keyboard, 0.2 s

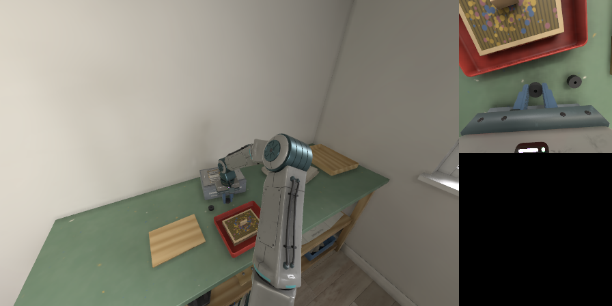R -10 631 605, 0 100 0, -95 0 -31, 26. Base. Camera 1532, 0 50 87, 100 0 0

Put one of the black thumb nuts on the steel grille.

> d1 r39 w1 q16 x8
